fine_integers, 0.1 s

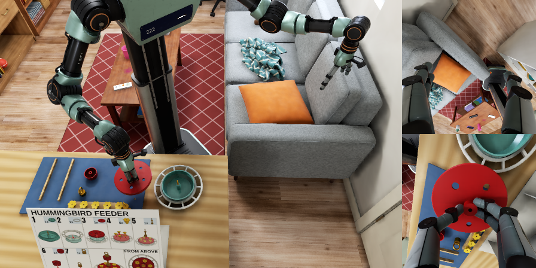R 368 -391 119, 1 0 -100, 97 -24 0, 16, tips 0 -17 144, 12 16 146, -12 17 146. L 598 488 273, 0 0 -100, 0 -100 0, 126, tips 0 75 145, 12 -74 147, -12 -74 147. Base. Camera 981 -487 1111, -48 35 -80, 61 79 -3
36841,-39117,11863,24751,19310,80,1576,0,-1665,14384,1151,1580,14553,-1152,1660,14568,59843,48834,27344,-31387,-63,-4,12610,0,7513,14545,1152,-7408,14654,-1151,-7408,14654,0,0,0

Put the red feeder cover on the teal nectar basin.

39639,-38629,16272,25550,18372,-19,97,0,478,13386,1152,-85,13901,-1151,-115,13887,59902,48866,27305,-31388,-58,-19,12610,0,7515,14544,1151,-7409,14653,-1152,-7409,14653,-16,8,-1
